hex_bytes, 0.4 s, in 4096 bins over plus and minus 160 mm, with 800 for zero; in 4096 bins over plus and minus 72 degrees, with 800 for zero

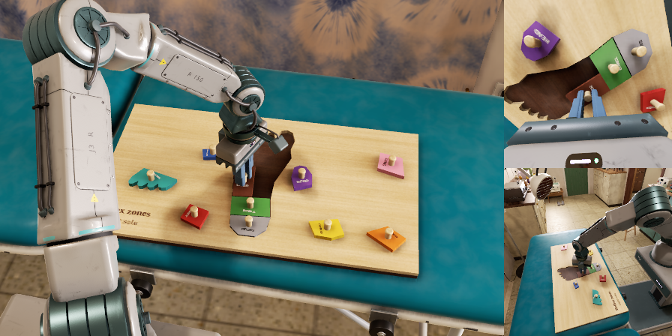R -32 972 857, 0 100 0, -55 0 -83, 13. Camera 1733, -1 74 67, 100 1 0

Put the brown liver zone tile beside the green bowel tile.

80780880C800800800C28
